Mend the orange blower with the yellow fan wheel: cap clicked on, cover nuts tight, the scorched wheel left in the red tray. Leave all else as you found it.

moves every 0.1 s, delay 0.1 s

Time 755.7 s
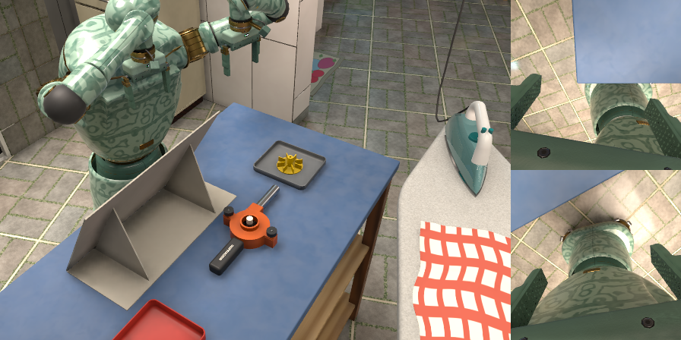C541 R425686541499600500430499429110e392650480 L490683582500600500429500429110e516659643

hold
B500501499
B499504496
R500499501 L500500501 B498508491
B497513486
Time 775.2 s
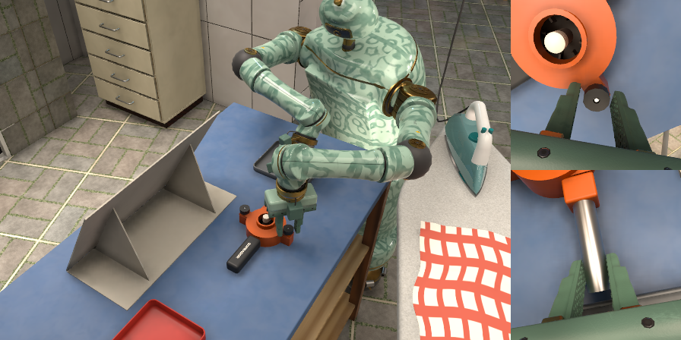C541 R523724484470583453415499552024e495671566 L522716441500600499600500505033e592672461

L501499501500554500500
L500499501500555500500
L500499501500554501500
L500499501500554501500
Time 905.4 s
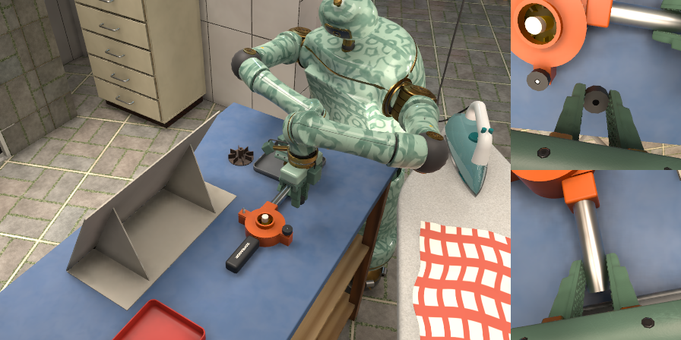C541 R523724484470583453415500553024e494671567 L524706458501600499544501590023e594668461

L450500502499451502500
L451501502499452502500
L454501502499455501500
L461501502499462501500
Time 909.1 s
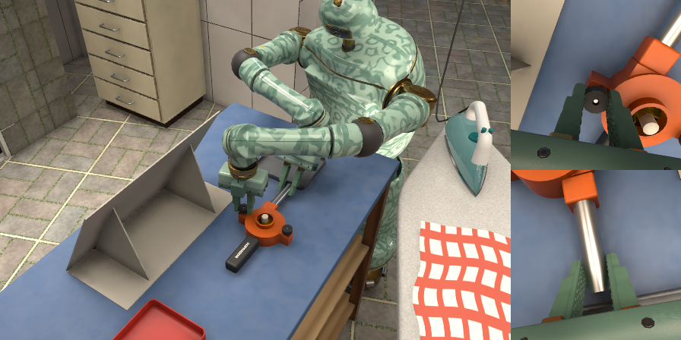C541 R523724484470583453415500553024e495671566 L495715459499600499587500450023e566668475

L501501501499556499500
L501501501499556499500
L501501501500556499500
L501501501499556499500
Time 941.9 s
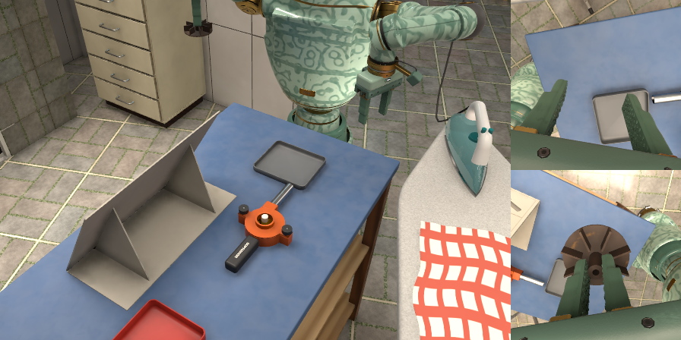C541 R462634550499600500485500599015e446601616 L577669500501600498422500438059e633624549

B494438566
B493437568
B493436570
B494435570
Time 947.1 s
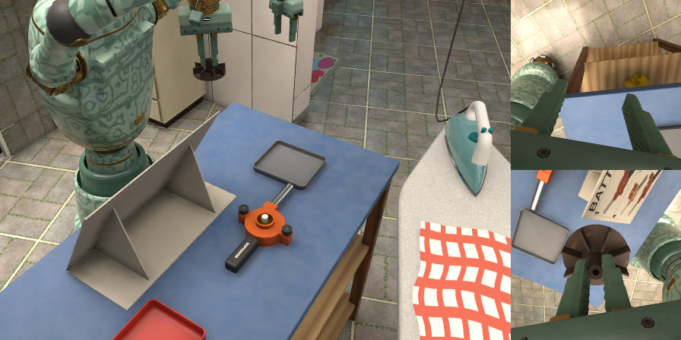C541 R474633486500600499401500483015e407601470 L521669602502600501564500423059e475624657

B506431512
B506432512
B505434512
B505437512
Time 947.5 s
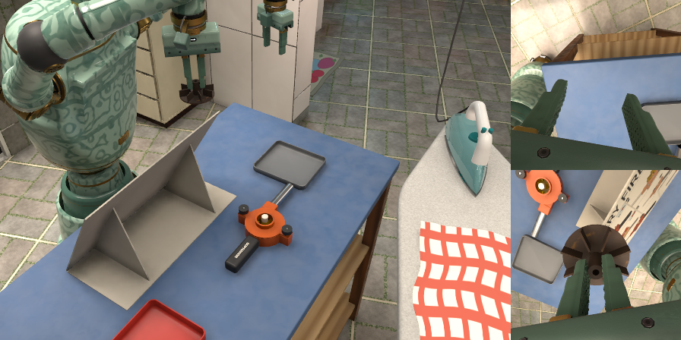C541 R470634465500600499402500480015e403601444 L514669582501600501566500425059e464624633

B505442511
B504448509
B503456508
B503465507
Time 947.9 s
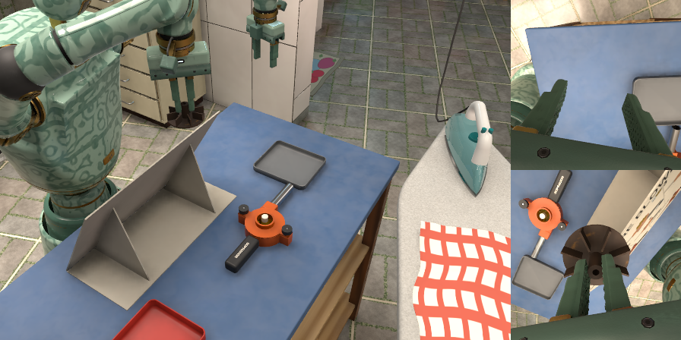C541 R467634445500600499403500477015e401601423 L508669563501600501568500427059e457624614

B502475504
B501484502
hold
hold
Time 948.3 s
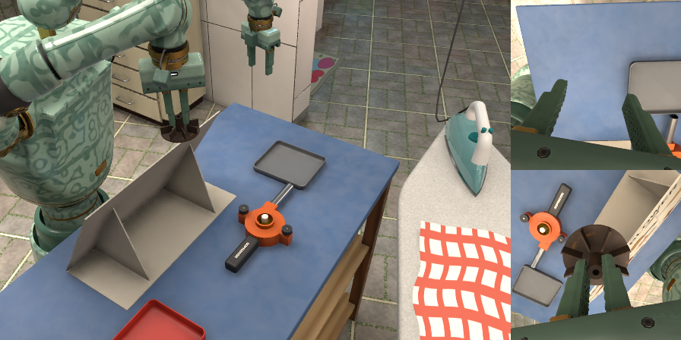C541 R466634437500600499403500476015e400601416 L505669556501600502569500428059e455624608

hold
hold
hold
hold
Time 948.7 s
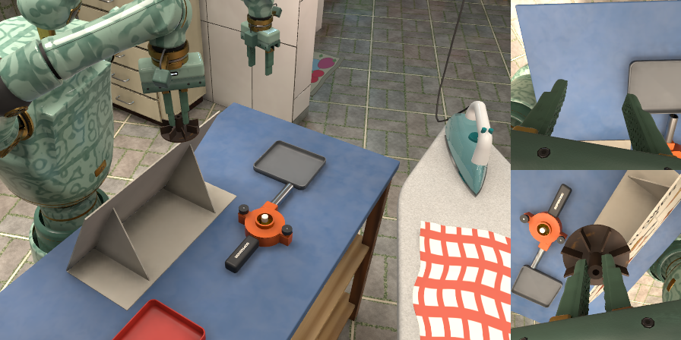C541 R466634437500600499403500476015e400601416 L505669556501600501569500428059e455624608

hold
R496500487500503500500
R493502470500507500500
R490503456501510500500
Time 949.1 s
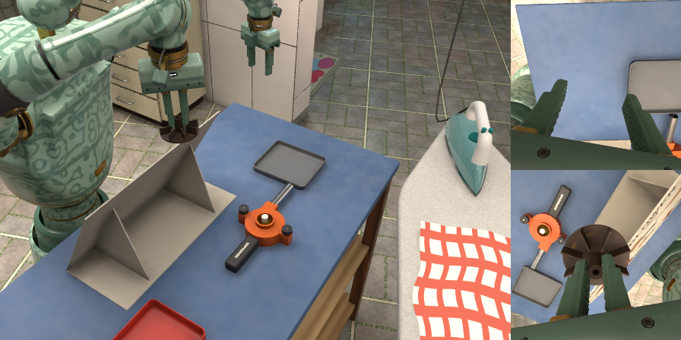C541 R465634434500600499402500479015e398602414 L505669557501600501569500428059e455624608

R489503450500512500500
R489503448500513500500
R488503446499513500500
R488503446499513500500
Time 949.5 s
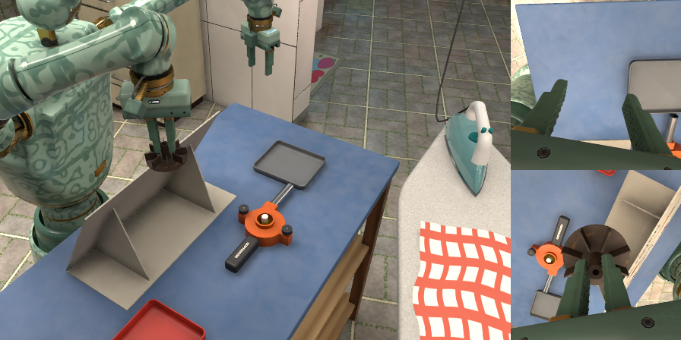C541 R461635413500600500400500496015e392604406 L505669556501600501569500428059e455624608

R488503446500512500500
R488504447500512500500
R488506446499513500500e499512489
R489513448499513500500
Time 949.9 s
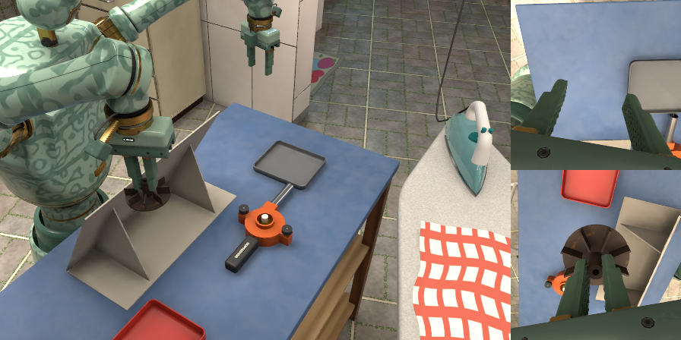C541 R456638387500600500401500517015e390608402 L505669556501600501569500428059e455624608

R490522452499513500500
R492533461499513501500
R494542471499513500500
R496549483500513500500
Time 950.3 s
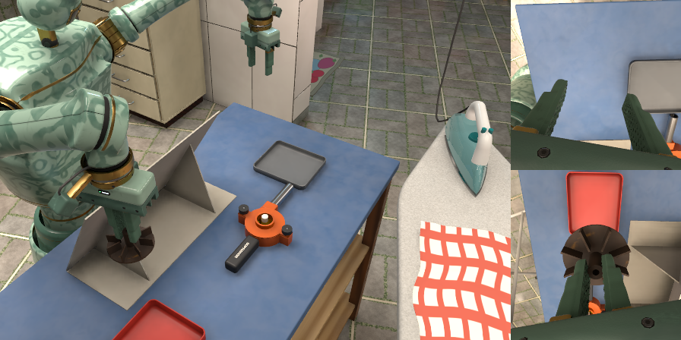C541 R453648371499600500406500534015e388616395 L505669556502600501569500428059e455624608

R498552492500512499500
R499554497500512499500
R499553499500513500500
R499554500500513500500
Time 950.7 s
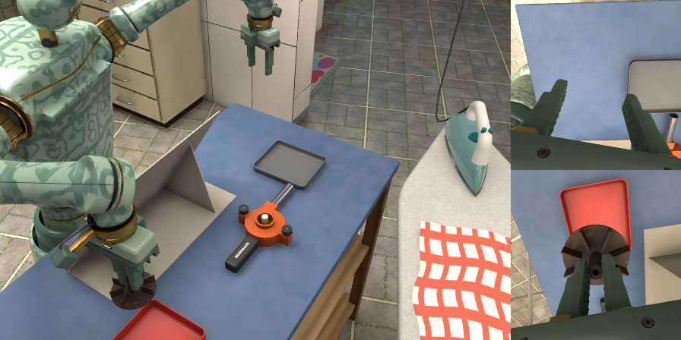C541 R452674367499600499415500552015e384629387 L505669556501600501569500428059e455624608

R500554500500513499500
R500553500500512499500
R500550500500512499500
R499541500500510500500
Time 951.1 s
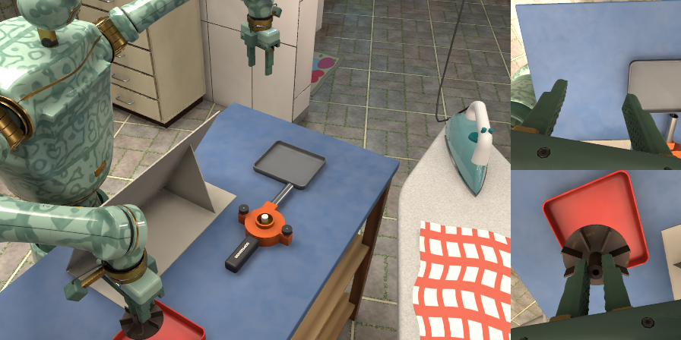C541 R452694367499600499424500565015e382639383 L505669556501600501569500428059e455624608

R499531501500507500500
R499516501500504499500
hold
R500499500
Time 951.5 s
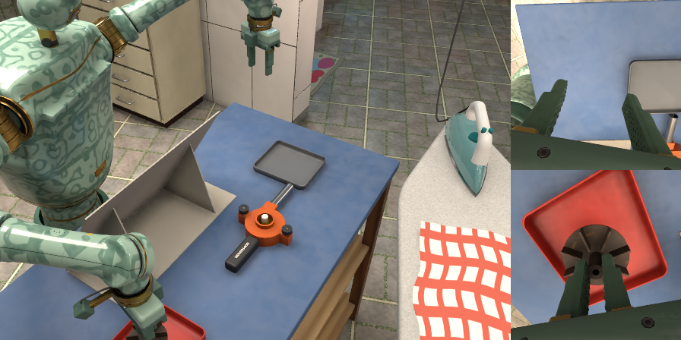C541 R452705367500600499431501572015e381643383 L505669556501600501569500428059e455624608

hold
R500502501
R498512503
R497523505
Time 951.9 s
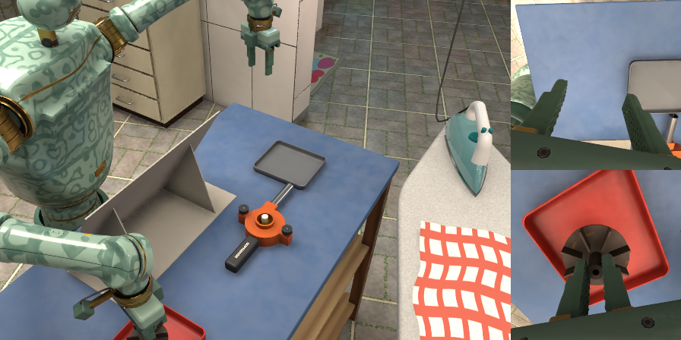C541 R452707368500600499431501572015e382644382 L505669556501600501569500428059e455624608

R497529503
R499529502
R499522501
R499515500
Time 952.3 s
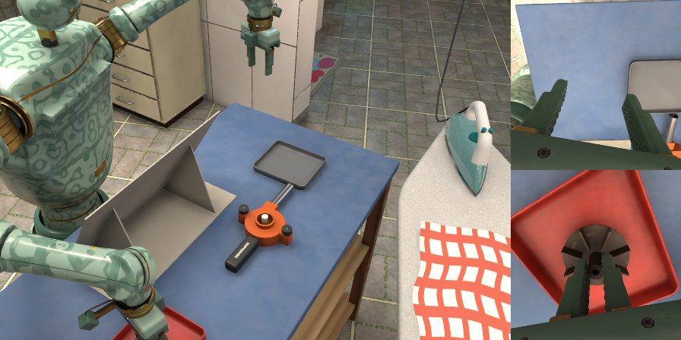C541 R452718369500600499431500572015e382649382 L505669556501600501569500428059e455624608

R499507500
hold
hold
R499504500500500500517
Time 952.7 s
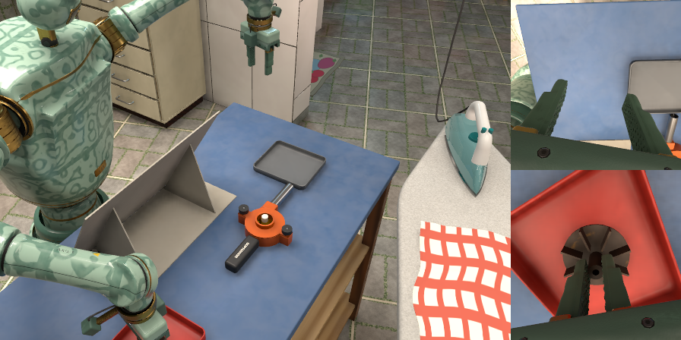C541 R452720369500600499431501572015e382649382 L505669556501600501569500428059e455624608

hold
hold
hold
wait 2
R499489500500499500503
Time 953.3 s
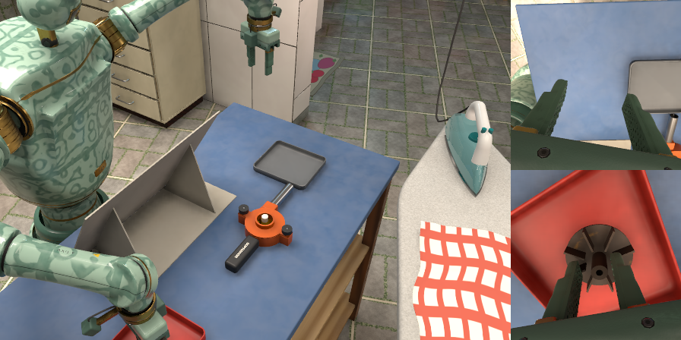C541 R452720369500600500431500572032e382650382 L505669556501600501569500428059e455624608

R499475500500499500540
R500461500500500500540
R499457501500500500536
R500461500
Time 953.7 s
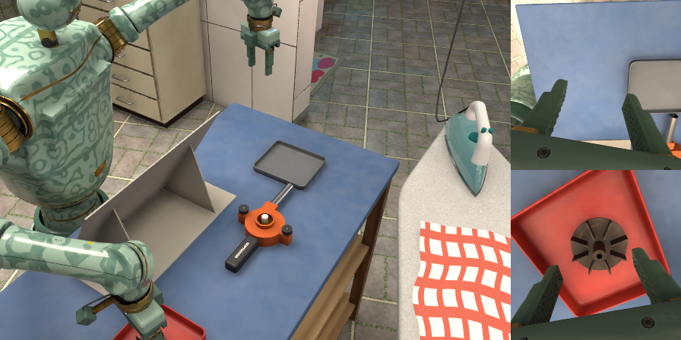C541 R452707369500600500430500572101e380644382 L505669556501600501569500428059e455624608

R500470500
R499483500
hold
hold
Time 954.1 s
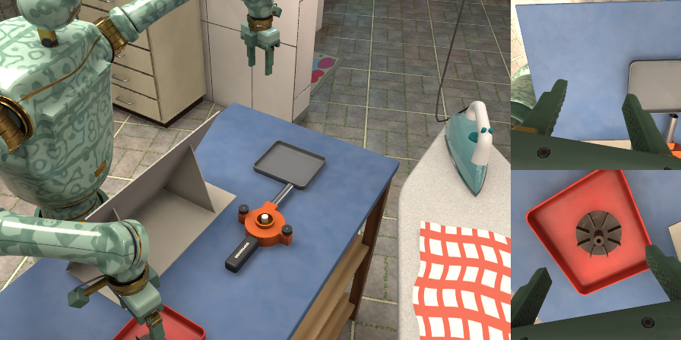C541 R451698369500600500430500572100e380641383 L505669556501600501569500428059e455624608

hold
hold
hold
hold
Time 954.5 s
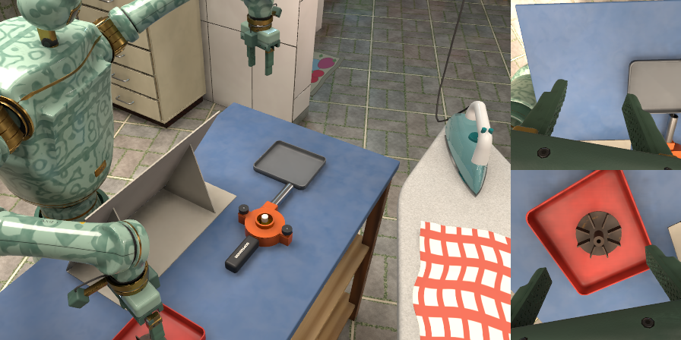C541 R452699369500600500430500572100e380641383 L505669556501600501569500428059e455624608

hold
hold
hold
hold
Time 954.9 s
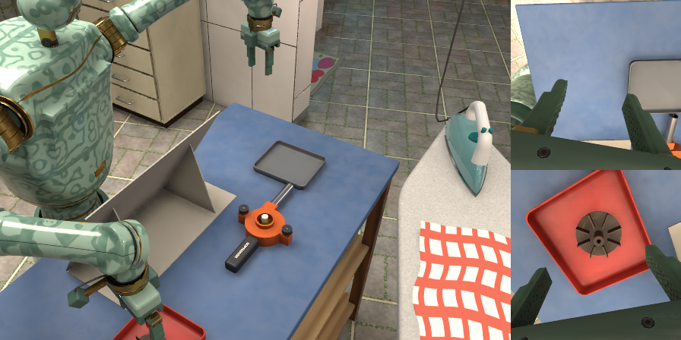C541 R452699369500600500430500572100e380641383 L505669556501600501569500428059e455624608

done
